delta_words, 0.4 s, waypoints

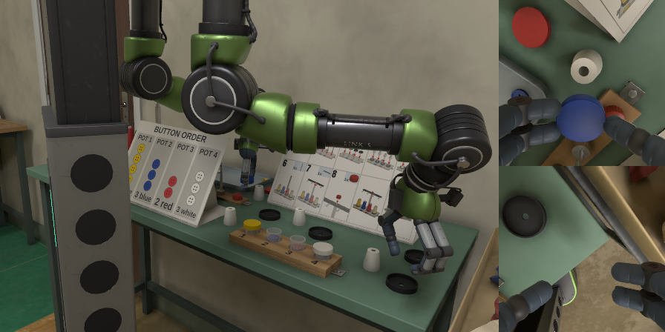R 277 334 610, 1 100 -5, 30 -5 -95, 49, tips 0 -34 130, 12 33 132, -12 33 132. L 6 375 1159, -1 99 14, -12 14 -98, 34, tips 0 26 128, 12 -25 130, -12 -25 130. Base. Camera 429, 1 27 96, 100 -3 0

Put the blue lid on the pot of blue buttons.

R right 0 open 1t500500500i500500500m500500500 L right 35 up 3 near 169 tipnear 3 ccw 7 tipright 1 close 15t500496499i500503499m500503499 B500500500
